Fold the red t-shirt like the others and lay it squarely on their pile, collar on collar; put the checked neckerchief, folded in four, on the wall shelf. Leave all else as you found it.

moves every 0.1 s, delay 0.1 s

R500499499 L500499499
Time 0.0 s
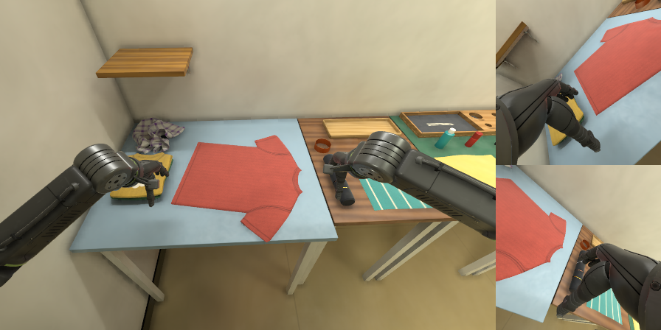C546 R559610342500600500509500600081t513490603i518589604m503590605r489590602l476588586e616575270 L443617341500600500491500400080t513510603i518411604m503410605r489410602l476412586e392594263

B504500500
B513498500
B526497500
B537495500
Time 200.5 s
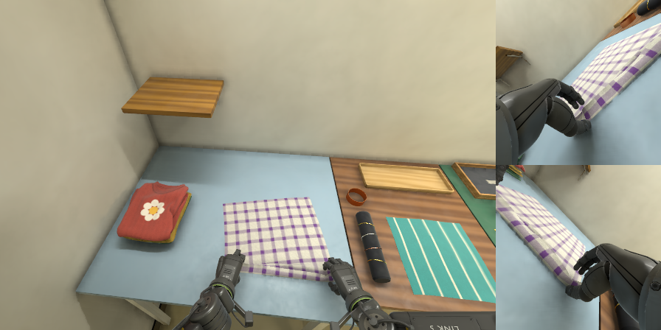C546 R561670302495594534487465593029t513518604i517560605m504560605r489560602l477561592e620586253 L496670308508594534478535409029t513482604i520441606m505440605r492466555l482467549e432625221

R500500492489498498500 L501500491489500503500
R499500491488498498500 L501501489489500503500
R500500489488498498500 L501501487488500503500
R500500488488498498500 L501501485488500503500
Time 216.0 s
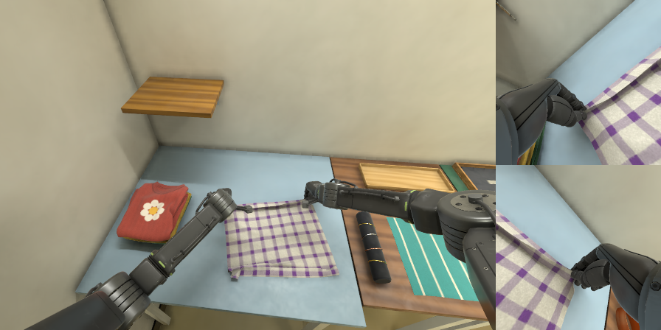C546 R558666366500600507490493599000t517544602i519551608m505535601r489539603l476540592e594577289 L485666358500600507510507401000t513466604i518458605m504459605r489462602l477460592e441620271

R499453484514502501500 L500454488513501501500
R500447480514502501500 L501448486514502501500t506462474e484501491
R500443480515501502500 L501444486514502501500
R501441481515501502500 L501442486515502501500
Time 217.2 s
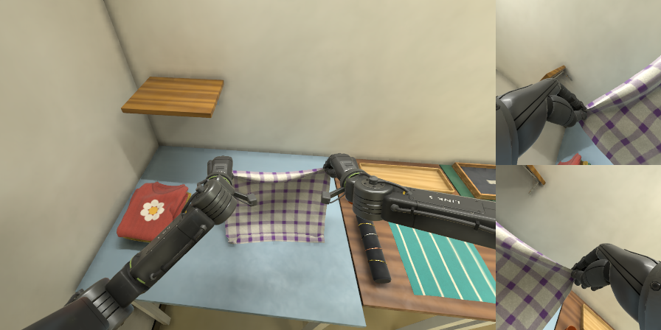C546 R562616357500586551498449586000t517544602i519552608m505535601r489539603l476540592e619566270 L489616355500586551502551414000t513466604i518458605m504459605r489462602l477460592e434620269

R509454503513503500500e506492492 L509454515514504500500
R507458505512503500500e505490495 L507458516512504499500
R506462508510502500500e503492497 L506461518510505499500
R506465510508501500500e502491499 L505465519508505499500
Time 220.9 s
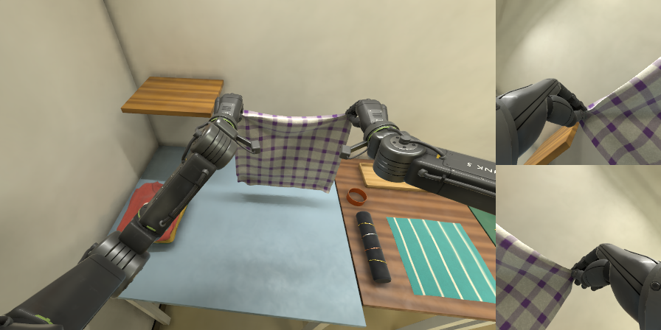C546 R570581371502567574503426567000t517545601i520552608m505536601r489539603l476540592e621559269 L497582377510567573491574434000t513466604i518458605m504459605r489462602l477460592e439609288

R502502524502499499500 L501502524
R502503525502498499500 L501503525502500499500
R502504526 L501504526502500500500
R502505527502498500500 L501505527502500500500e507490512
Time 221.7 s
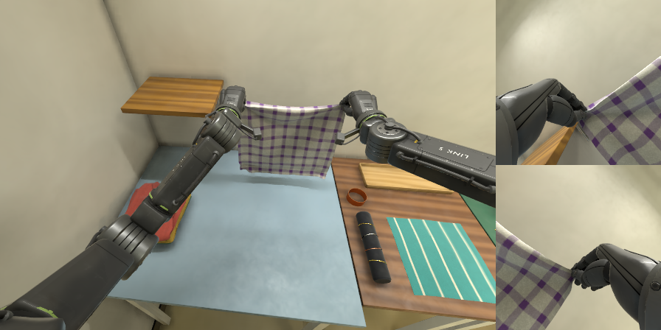C546 R572585388500564576500424564000t517545601i520552608m505536601r489539603l476540592e613562277 L498585395511565576491576436000t513466604i518458605m504459605r489462602l477460592e444603294

R502523531503500500500 L502524532503500499500
R502527527 L502526527
R501528516e479521513 L501528515
R500528503 L500528502
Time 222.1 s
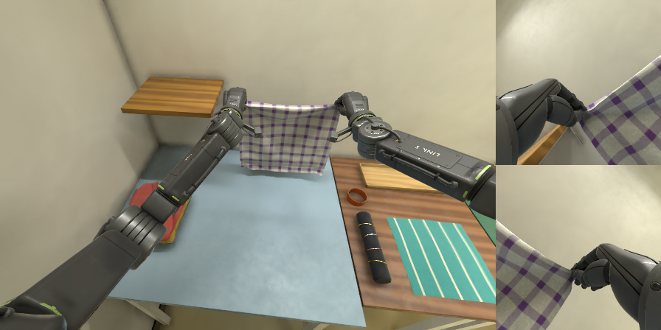C546 R573592399500563578500422563000t517545601i520552608m505536601r489539603l476540592e606568283 L499592405511563577492578438000t513466604i518458605m504459605r489462602l477460592e449600297

R498527486500501500500 L498528486499500500500
R496527473498501500500 L497527473498500500500
R496527464 L496527464
R495527461497500500500 L495527461498500501500
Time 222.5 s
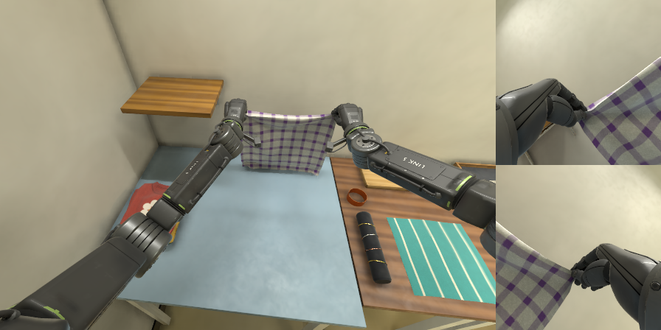C546 R572601397500563578500422563000t517545601i520552608m505536601r489539603l476540592e605573282 L499601404511563577492578438000t513466604i518458605m504459605r489462602l477460592e450604293

R495527461497500500500e515508482 L495527461497500501500e484522474
R496526462497500500500e514506483 L496527462497500501500e484520475
R496526462497500500500 L496526462497500500500
R496526461497500500500 L496526461497500500500
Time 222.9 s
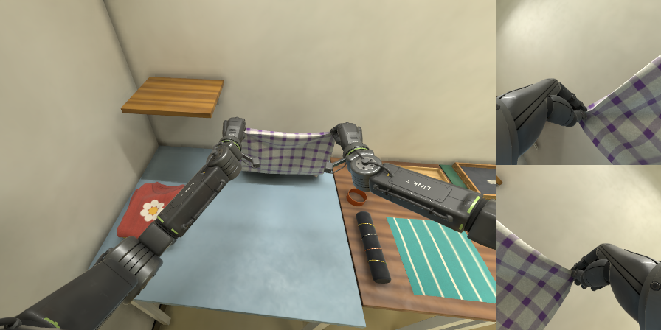C546 R571610386501565576501424565000t517545601i520552608m505536601r489539603l476540592e610576277 L498610392510565575491576435000t513466604i518458605m504459605r489462602l477460592e445612285

R496526461497499500500 L496526461497500500500
R496526460497499500500 L496526461497500501500e493519467
R495526461497500500500 L496526461497500500500e494517466
R495526462497500500500 L495527462497500500500e494516466
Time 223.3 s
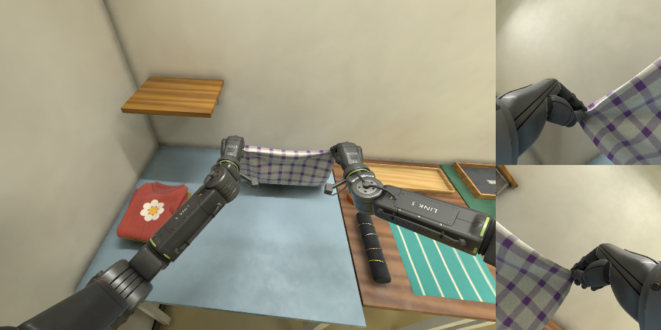C546 R570619373500567574500426567000t517545601i520552608m505536601r489539603l476540592e614578270 L497619380510568573491574433000t513466604i518458605m504459605r489462602l477460592e441618275

R496527463496500500500 L495528463496500500500
R496528463495500500500 L495529464496500501500
R496529464495500500500e505506487 L496529464495500501500
R496529465495500500500e504505489 L496529464495500501500
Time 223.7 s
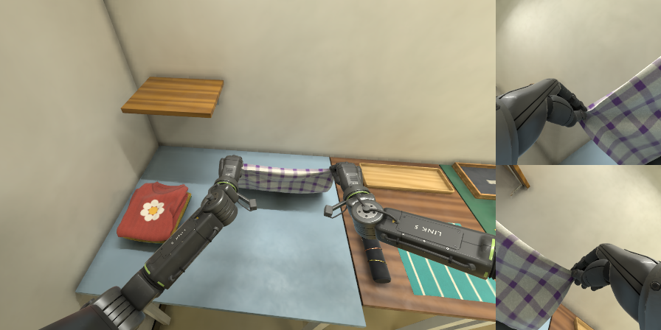C546 R569627362500570571500429570000t517545601i520552608m505536601r489539603l476540592e617581265 L496628368510570570490571430000t513466604i518458605m504459605r489462602l477460592e439623265

R496529466495500500500 L496529465495500501500
R496529466495500500500 L496529466495500501500
R496529466495500500500 L497529467495500501500
R496528467495500500500 L497529467495500500500
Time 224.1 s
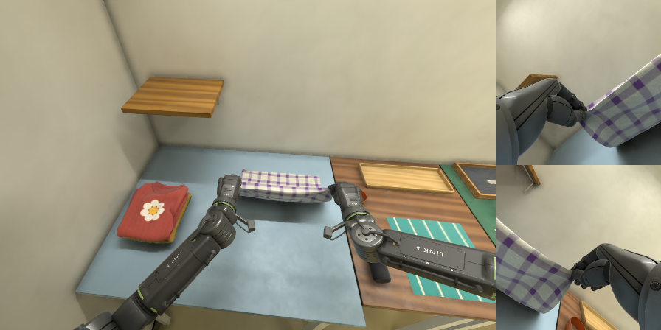C546 R568636352500574568500432574000t517545601i520552608m505536601r489539603l476540592e618583261 L495636359509574567490568427000t513466604i518458605m504459605r489462602l477460592e437626255

R496527467495500500500 L497528467495500500500
R496526468495500500500 L496527467495500500500e493502475
R496526468494500500500 L496525468495500501500
R497525469494500500500 L496525469494500501500
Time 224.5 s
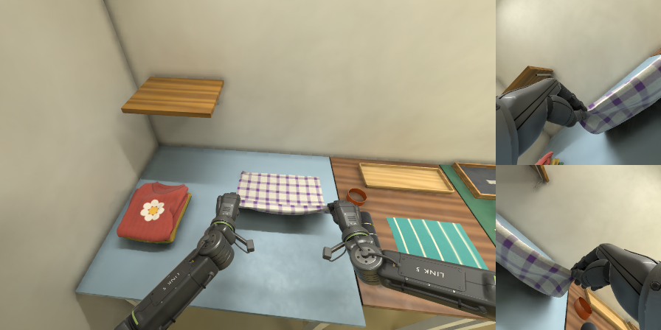C546 R567646340500578563501437578000t517546601i519552608m505536601r489539603l476540592e618586257 L494647347509578562489563423000t513466604i518458605m504459605r489462602l477460592e436627246

R497524469494500500500e501504493 L497524469494500501500
R497524469494499500500 L497524470494500501500
R497522471494499500500 L497522471494500501500
R497521471494500500500 L497521472494500501500
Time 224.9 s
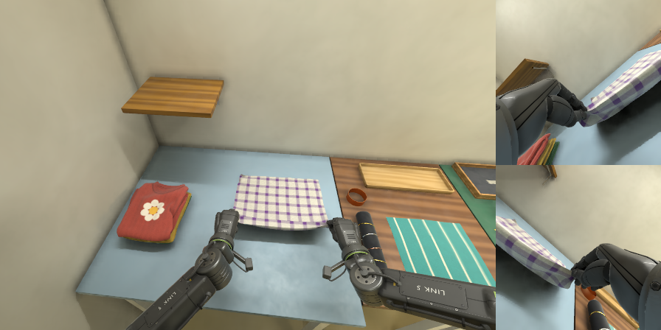C546 R566654331500581558501442581000t517546601i519553608m505535601r489539603l476540592e619588255 L493655337508582557489558419000t513466604i518458605m504459605r489462602l477460592e434628239

R497519472494500500500 L497520472494500501500
R496518473494500500500 L497518473495500501500
R497516474494500499500 L497516474494500501500
R497515475494500499500 L497515475494500501500
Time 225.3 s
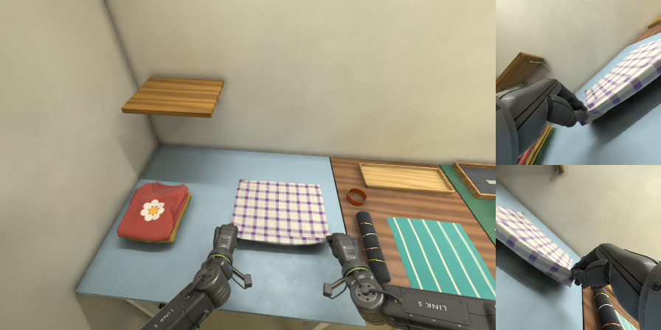C546 R566661322500585553500447585000t517546601i519553608m505535601r489539603l476540592e619590252 L492661328507585552488553416000t513466604i518458605m504459605r489462602l477460592e433627233

R497513476493500500500 L497513476493500501500
R497511477493500500500e501499497 L497512477493500501500e492497491
R497509478492500500500 L497510478493500501500
R497508481493500500500 L498508480493500501500
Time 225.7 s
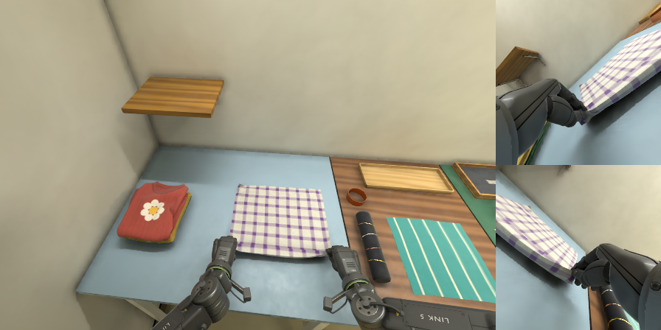C546 R565666314500589546500454589000t517546601i520553608m505535601r489539603l476540592e619591250 L491666321507589546488546412000t513466604i518458606m504459605r489462602l477460592e431626228

R498505487 L498505486
R499503492 L499503492
hold
hold
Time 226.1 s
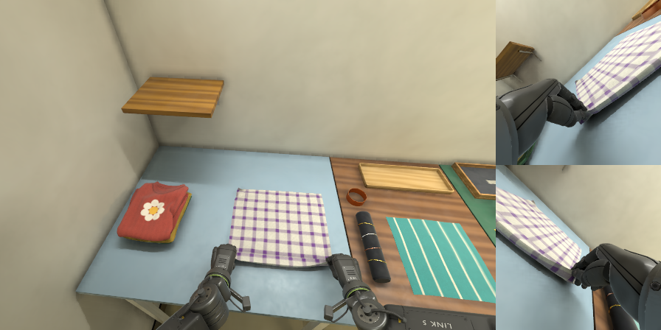C546 R564668309500591541500459591000t517546601i520553608m505535601r489539603l476540592e619590250 L491668316506591541487541410000t513466604i518458606m504459605r489462602l477460592e430626227

hold
R499499499
hold
hold
R499499500
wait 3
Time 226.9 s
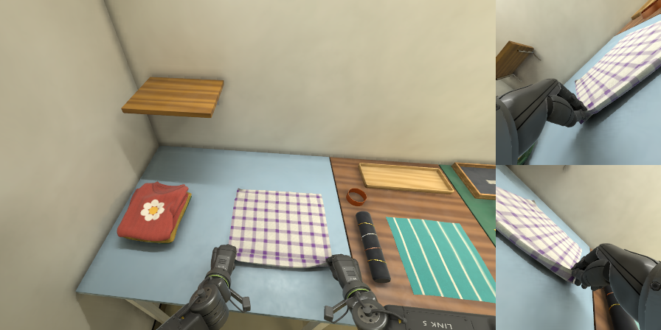C546 R564668309500591541500459591000t517546601i520553608m505535601r489539603l476540592e619590249 L491669315506591540487541410000t513466604i518458606m504459605r489462602l477460592e430626227

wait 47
R499495501499500500500 L499495501499500500500
R499491502 L500491502
R500487505498500500500 L500487505498499500500
R500485507498500500500 L500485506498499500500
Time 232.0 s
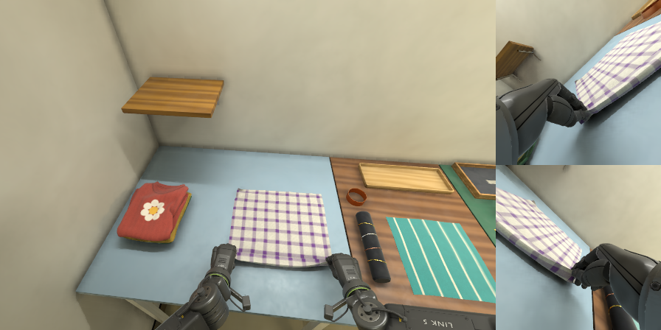C546 R564667310500592540500460592000t517547601i520553608m505535601r489539603l476540592e620590250 L491668316506592540487540409000t513466604i518458606m504459605r489462602l477460592e429626227

R500483509497500500500 L500483508497499500500
R500482510 L500482510497499500500
R500481511497500500500 L501481511497499500500
R501480513497501500500 L501481513497499501500
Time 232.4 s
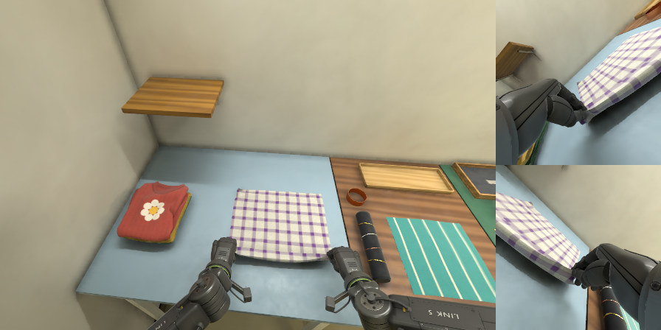C546 R564663312500593538500462593000t517547601i520553608m505535601r489539603l476540592e621587250 L491663318505593537488537408000t513466604i518458606m504459605r489462602l477460592e429626230

R500479515496501500500 L501479515496499501500
R501477518496501500500 L501478517496499501500
R501476521495501500500 L501476520495499500500
R501474523495501500500e502483514 L501474523495499500500
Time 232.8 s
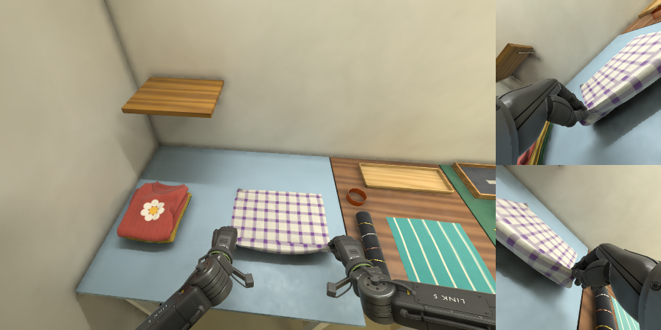C546 R565656317500594534501466594000t517547601i520553608m505535601r489539603l476540592e622583252 L492657323504594533489534406000t513466604i518458606m504459605r489462602l477460592e431627236

R501472527495501500500 L501473526495499500500
R501472529495500500500 L502472529495499501500e509498539
R501474532494500500500 L502474532494499501500e511497541
R502477533494501500500 L502477533494500501500
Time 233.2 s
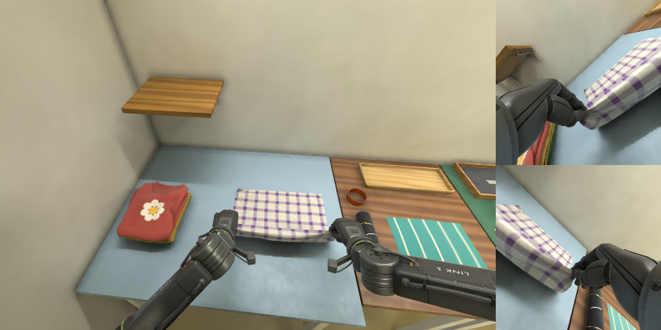C546 R565648325501596529502471596000t517547601i520553608m505535601r489539603l476540592e623578256 L492649331503596528490528405000t513465604i518458606m504459605r489462602l477460592e433627245

R502482534494501500500 L502482533494500500500
R502488535494501500500 L503488534494500500500
R502494535494501500500 L502495534494499500500
R502500536495501500500 L502501535495499501500
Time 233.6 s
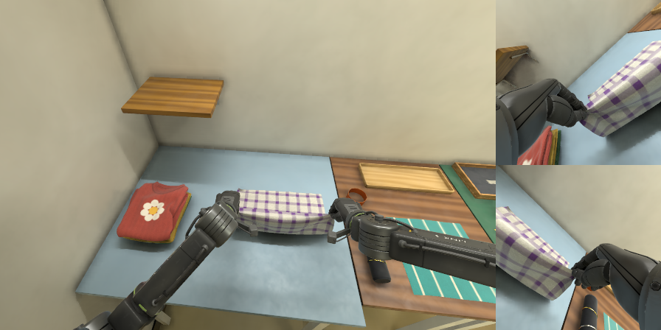C546 R566643335501598522503478598000t517547601i520553608m505535601r489539603l476540592e621574261 L493643341502598522490522403000t513465604i518458606m504460605r489462602l477460592e438625258

R502506536495501500500 L502507535495499501500e511489533
R502510536495501500500 L503511536495499500500e505485536
R502513536495502500500 L502514535495499500500e505484536
R502515536495502500500 L502516535495499500500e504482536
